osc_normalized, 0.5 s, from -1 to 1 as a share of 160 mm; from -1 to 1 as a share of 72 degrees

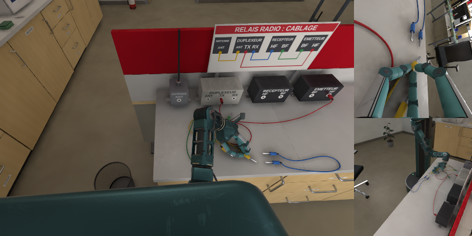R 330 372 18, 60 -58 -55, -40 -82 42, 9, tips 0 -13 153, 11 7 152, -10 6 152. Base. Head 86 52. Camera 35 75 653, 4 61 -79, 100 -7 0

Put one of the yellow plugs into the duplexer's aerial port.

[0.001, 0.004, 0.010, 0.000, 0.000, 0.000, 1.00, 0.000, 0.023, -0.015, -0.032, -0.019, -0.019, 0.037, -0.025, -0.023, 0.000, 0.000, 0.000, 0.000, 0.000]
